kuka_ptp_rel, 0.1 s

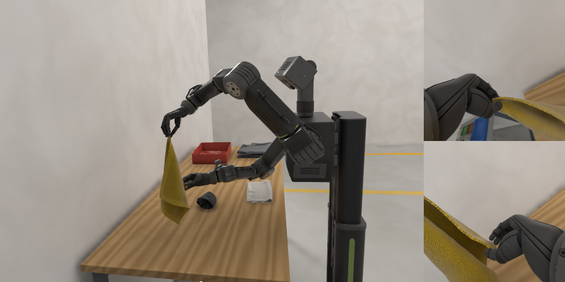R joints 30 26 -57 112 -26 -48 148, 552 19 205, 53 83 -14, 84 -54 0, 17, tips 12 25 105, 18 54 105, 3 54 105, -10 55 102, -23 56 92. L joints 143 8 -129 89 91 -79 83, 577 94 439, 13 34 -93, -91 -33 -25, 0, tips 15 -36 103, 17 -50 106, 3 -47 104, -10 -43 102, -23 -44 92. Torso joints 748. Base. Camera 182 1235 676, 19 -96 -22, -98 -18 -6

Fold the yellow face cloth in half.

R: PTP_REL {A1 0.17, A2 -0.19, A3 -0.04, A4 -0.14, A5 0.10, A6 -0.09, A7 -0.09}
R: GRIP(16.9)
L: GRIP(0.0)
